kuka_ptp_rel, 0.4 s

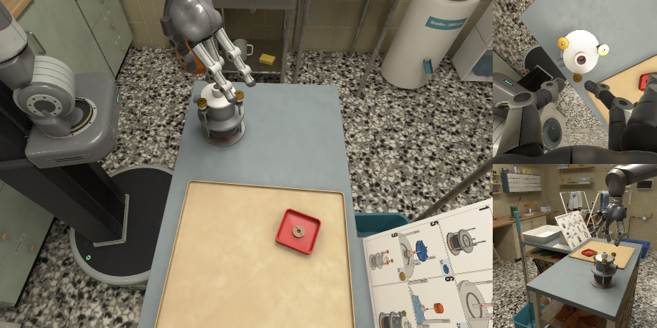R joints -9 -7 -14 113 -28 88 17, 438 -45 1104, 0 0 -100, 67 -74 0, 35, tips 0 -30 176, 30 125 157, 0 28 178, -30 124 157. Torso joints 676. Camera 476 -603 1563, 6 53 -85, 99 -14 -2

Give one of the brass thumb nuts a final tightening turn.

PTP_REL {A1 -4.16, A2 1.49, A3 0.40, A4 -2.30, A5 -0.07, A6 1.07, A7 -39.54}
